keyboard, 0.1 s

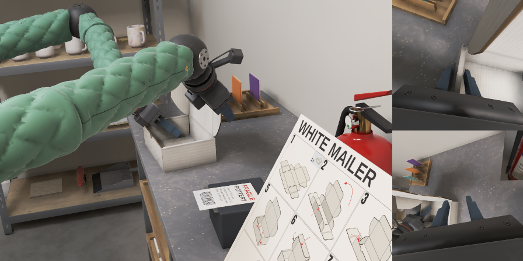R 34 363 1071, 33 73 59, 53 38 -76, 40. L -97 503 1337, 64 73 22, 32 0 -95, 30. Base. Camera 1331, -3 36 93, 100 7 0

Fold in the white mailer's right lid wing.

R> d4 f9 w8 k1 x40 L> x30
